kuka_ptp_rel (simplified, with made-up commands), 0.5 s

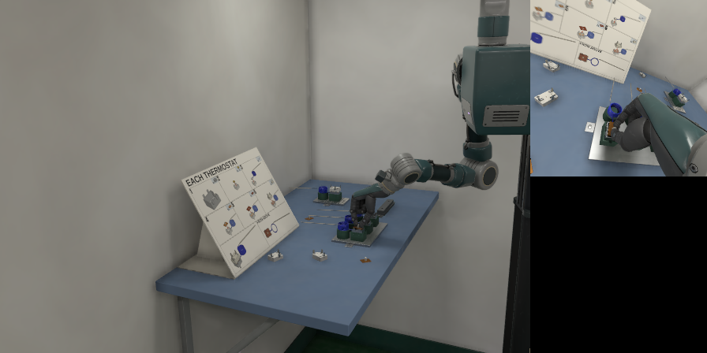R joints -9 12 -39 120 -33 -81 76, 392 -34 60, 19 15 -97, 84 -54 9, 0, tips 15 38 123, 16 55 124, 6 45 64, -10 42 57, -21 41 52. Torso joints 784. Base. Camera 365 1502 642, 19 -94 -27, -98 -19 -5

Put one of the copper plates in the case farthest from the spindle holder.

PTP_REL {A1 3.39, A2 0.24, A3 -0.03, A4 -0.81, A5 5.72, A6 -5.39, A7 -1.99}
